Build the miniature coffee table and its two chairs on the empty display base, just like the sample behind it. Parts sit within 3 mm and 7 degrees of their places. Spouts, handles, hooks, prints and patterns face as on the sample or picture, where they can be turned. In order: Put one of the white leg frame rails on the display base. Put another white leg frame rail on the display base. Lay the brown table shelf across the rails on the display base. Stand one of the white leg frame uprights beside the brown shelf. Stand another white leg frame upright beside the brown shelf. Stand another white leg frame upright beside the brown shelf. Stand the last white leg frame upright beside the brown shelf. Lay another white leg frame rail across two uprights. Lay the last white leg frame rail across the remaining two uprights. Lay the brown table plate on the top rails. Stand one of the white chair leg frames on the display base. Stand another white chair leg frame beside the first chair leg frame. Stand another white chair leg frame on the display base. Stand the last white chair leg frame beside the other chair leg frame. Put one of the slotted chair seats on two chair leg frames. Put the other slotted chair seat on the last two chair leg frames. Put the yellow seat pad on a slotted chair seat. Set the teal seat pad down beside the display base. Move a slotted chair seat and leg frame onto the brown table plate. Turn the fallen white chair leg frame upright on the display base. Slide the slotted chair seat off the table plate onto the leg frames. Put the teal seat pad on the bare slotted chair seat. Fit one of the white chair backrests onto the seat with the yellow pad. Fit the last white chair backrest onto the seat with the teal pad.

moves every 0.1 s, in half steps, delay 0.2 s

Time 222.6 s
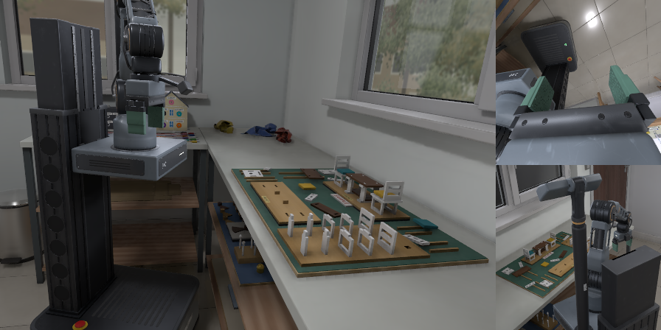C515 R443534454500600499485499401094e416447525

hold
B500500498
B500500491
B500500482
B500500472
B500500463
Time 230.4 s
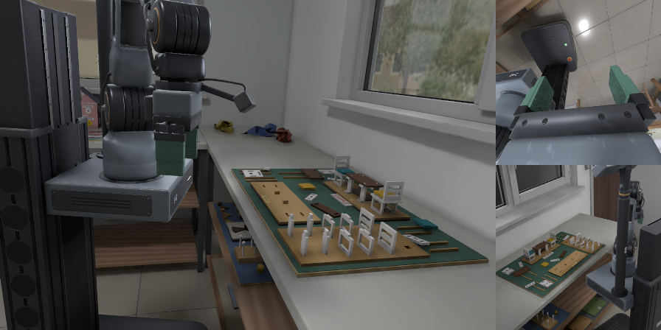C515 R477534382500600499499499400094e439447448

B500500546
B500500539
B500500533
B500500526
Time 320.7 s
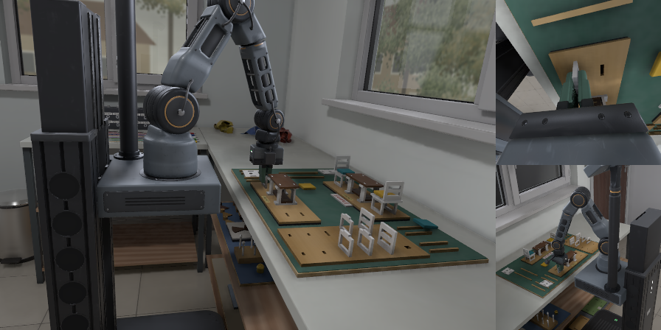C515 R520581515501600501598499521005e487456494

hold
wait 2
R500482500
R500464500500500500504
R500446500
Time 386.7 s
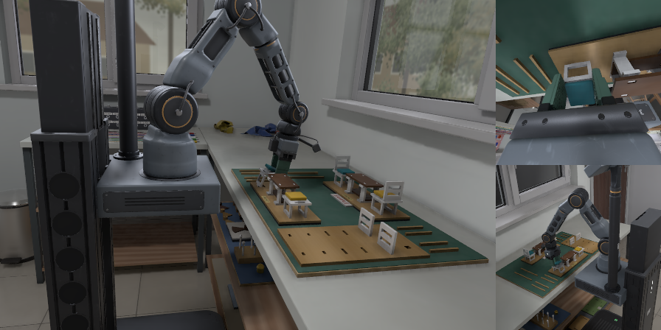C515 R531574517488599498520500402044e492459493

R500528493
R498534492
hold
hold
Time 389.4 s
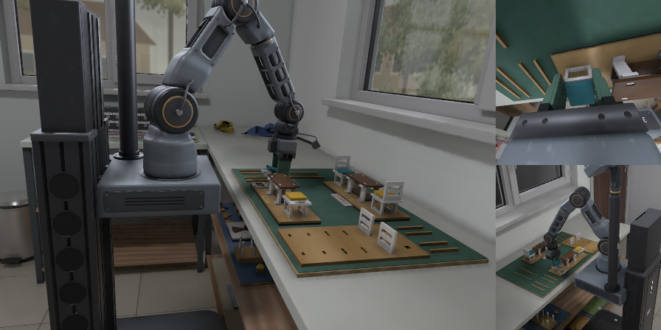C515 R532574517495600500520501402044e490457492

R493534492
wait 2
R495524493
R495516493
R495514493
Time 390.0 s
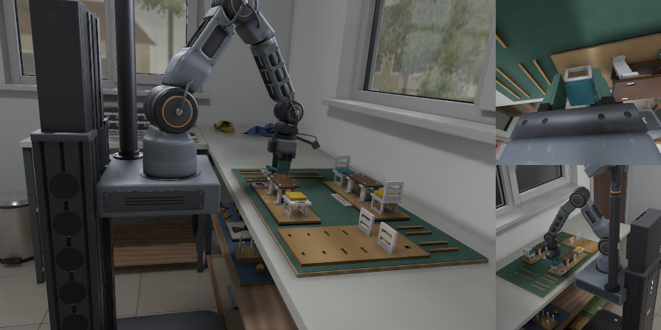C515 R531574517495600500520500402044e490457492

hold
hold
R500514493
R501516494
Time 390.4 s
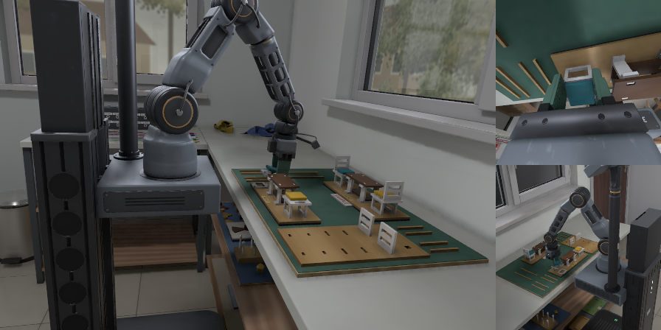C515 R531574517495600500520501402044e490457492

R501520494
R500524493
R500528493
R498534492
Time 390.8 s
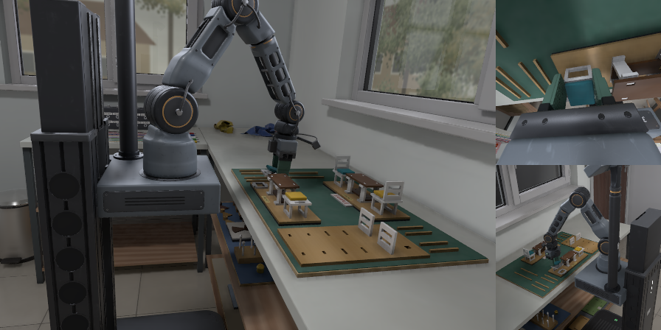C515 R532574517494600499520501402044e490457492

hold
hold
R497524494
R497516494
R497514494
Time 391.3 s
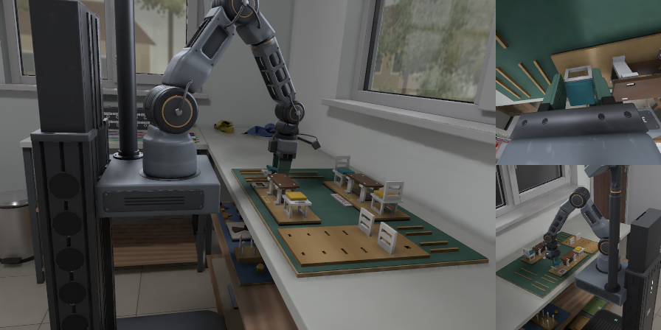C515 R532574517494600499520501402044e490457492

hold
hold
R495514493
R493516492
R493520492
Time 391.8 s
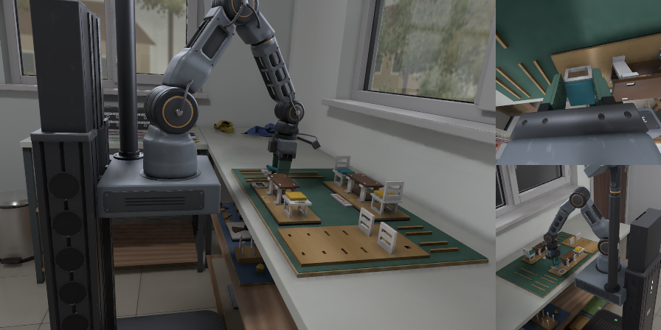C515 R532574517495600500520501402044e490457492

R493524492
R493528492
R493534492
hold
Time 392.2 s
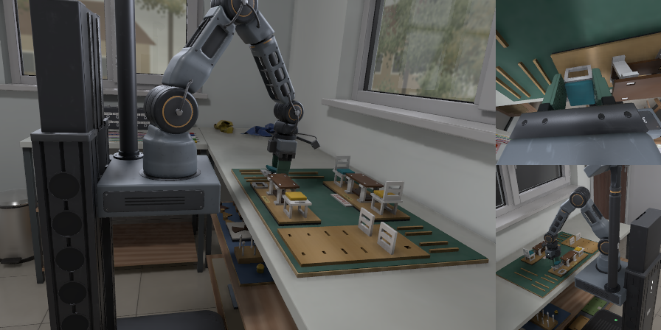C515 R531574517495600500520501402044e490457492

hold
R495520493
R495508493
R495506493
hold
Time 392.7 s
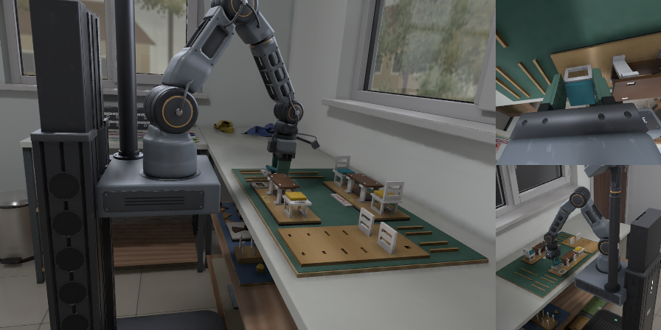C515 R531574517495600500520501402044e490457492

hold
hold
R498506496
R499504497500500500500
R501502498
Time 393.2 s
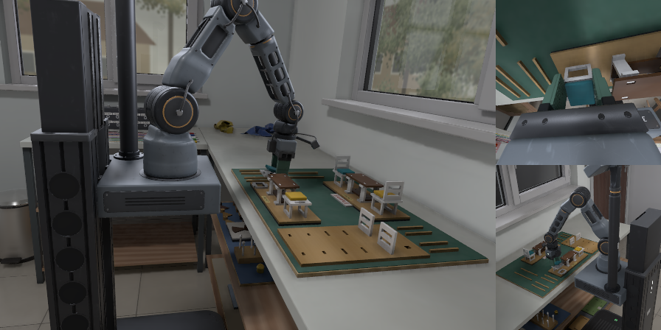C515 R531574517495600500520501402044e489457492

hold
R499500497
R498498499
R499494497
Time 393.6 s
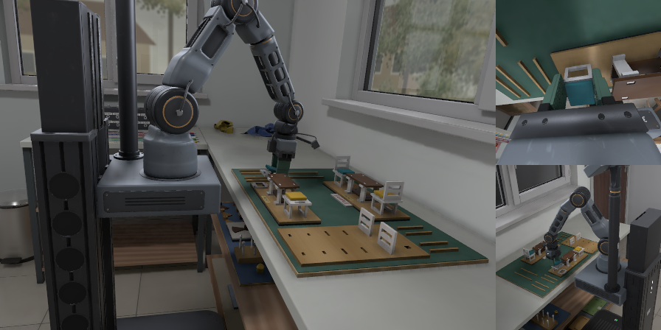C515 R531574517495600500520501402044e489457492

R500490500
R500488500
R500490500
hold
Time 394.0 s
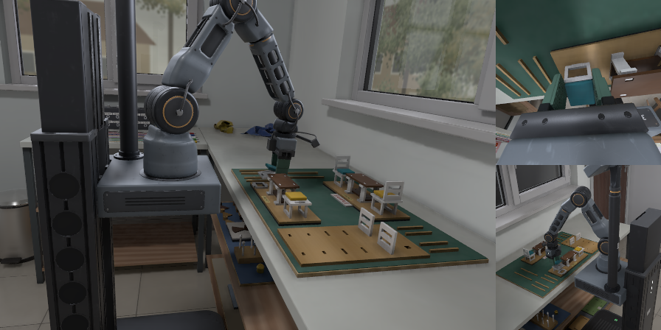C515 R531572517495600500520501402044e488456491

hold
hold
R501486505499500497500
R501472514500500496500
R498470540502500488500
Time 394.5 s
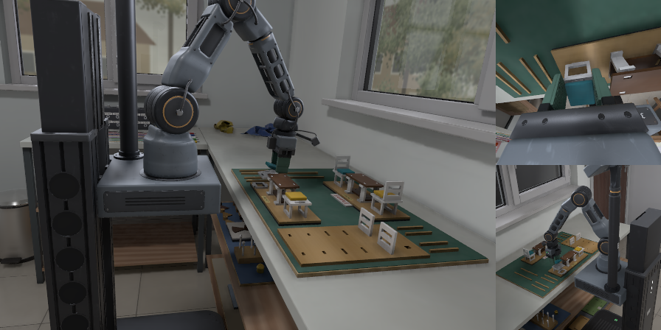C515 R531571517495600500520501402044e488455491

R498480568505500480500
R497504586505498475500
R498528589506498473500
R499550573507498476500
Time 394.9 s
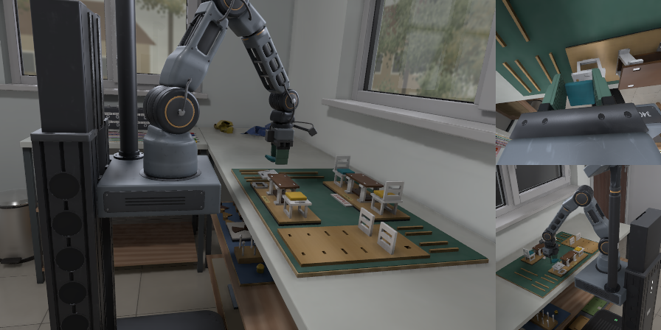C515 R531566525504600501520500402044e482453492

R501560551506498478500
R500558528505500482500
R501550514505500487500
R501540505
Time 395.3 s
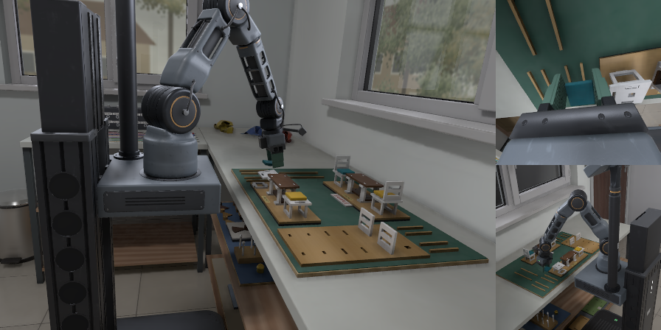C515 R530575540521598505521500402044e484458502

R499532502
R500522500
R500516500
hold
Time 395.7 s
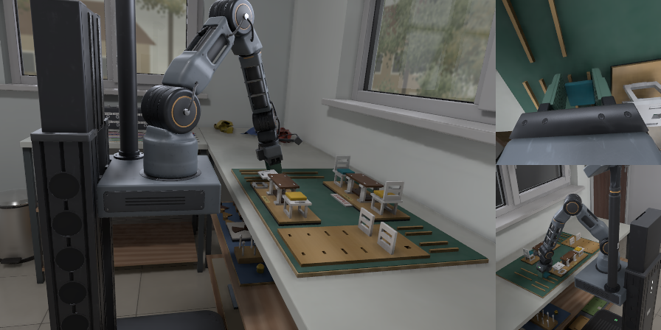C515 R530584543527596507521501402044e488463508

hold
hold
R501502498500500500511
hold
